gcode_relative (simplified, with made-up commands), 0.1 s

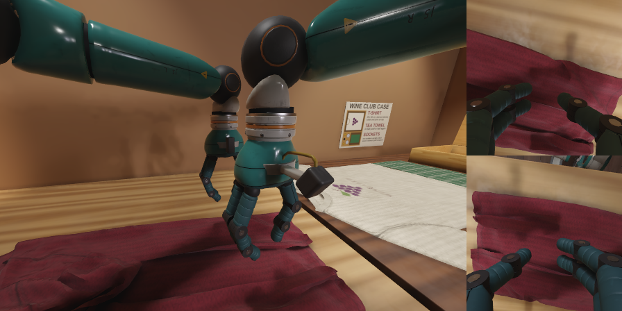R 395 -45 116, 0 0 -100, -43 90 0, 30, tips 0 -24 145, 12 23 146, -12 23 147. L 544 19 116, 0 0 -100, 38 -93 0, 30, tips 0 25 145, 12 -23 147, -12 -23 147. Base. Head 0 14. Camera 202 0 288, 97 0 -24, 0 -100 0

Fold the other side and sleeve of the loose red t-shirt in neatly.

T1 G91 G1 X0.0 Y0.0 Z0.0 A0.0 B0.0 C0.0 S29.8
T2 G91 G1 X0.0 Y0.0 Z0.0 A0.0 B0.0 C0.0 S30.1
M100 (base) -4.6 0.5 3.0
